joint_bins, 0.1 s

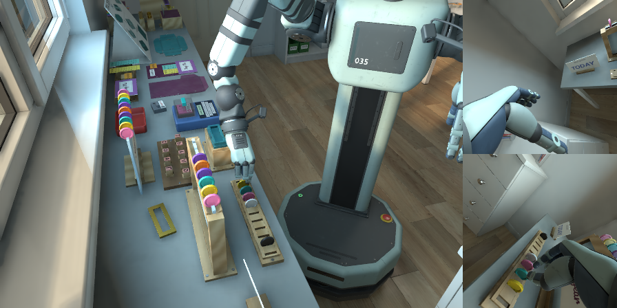R joints 130 6 -25 115 -47 11 -51, 484 -235 813, 5 3 -100, 81 59 5, 2, tips 13 28 104, 13 49 105, 5 37 63, -8 34 56. L joints 152 20 46 98 52 -18 -15, 545 137 1072, 0 0 -100, -100 0 0, 81, tips 13 10 103, 18 -89 104, 3 -89 105, -11 -90 102. Torso joints 645. Base. Camera 1090 1 1395, -72 -33 -62, -39 92 -3

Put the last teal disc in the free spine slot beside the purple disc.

127 128 128 128 128 128 127 7 128 128 128 128 128 128 128 128 128 128 128 128 128 128 128 128 128 128 128 255 128 128 128 128 128 128 128 128 128 128 128 128 128 128 128 128
